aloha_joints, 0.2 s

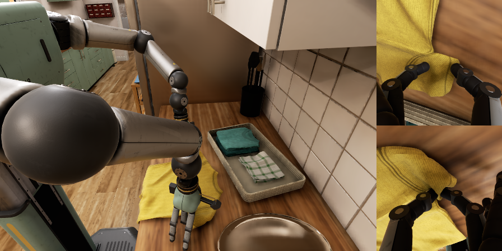R joints 89 25 -125 91 -54 -1 -90, 514 -156 934, -1 1 -100, -41 -91 -1, 1, tips 0 -11 146, 23 87 141, 0 8 147, -23 77 145. L joints 73 42 -103 97 -53 -10 67, 507 151 937, 7 -25 -97, -28 93 -26, 32, tips 0 27 146, 23 -102 129, 0 -23 146, -23 -102 129. Torso joints 921. Base. Camera 524 -529 1524, 0 84 -55, 100 -3 -4
[1.279, 0.724, -1.793, 1.689, -0.932, -0.167, 1.174, 0.25, 0.000, 0.027, 0.146, 0.023, -0.102, 0.129, 0.000, -0.023, 0.146, -0.023, -0.102, 0.129, 1.547, 0.434, -2.179, 1.587, -0.941, -0.024, -1.570, 0.01, 0.000, -0.011, 0.146, 0.023, 0.087, 0.141, 0.000, 0.008, 0.147, -0.023, 0.077, 0.145, 0.921, 0.000, 0.000, 0.000]

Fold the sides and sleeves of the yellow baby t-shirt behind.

[1.288, 0.735, -1.786, 1.704, -0.944, -0.163, 1.180, 0.29, 0.000, 0.032, 0.146, 0.023, -0.103, 0.128, 0.000, -0.023, 0.146, -0.023, -0.103, 0.128, 1.547, 0.435, -2.179, 1.588, -0.941, -0.025, -1.570, 0.00, 0.000, 0.000, 0.141, 0.023, 0.087, 0.141, 0.000, -0.008, 0.140, -0.023, 0.077, 0.145, 0.921, 0.000, 0.000, 0.000]
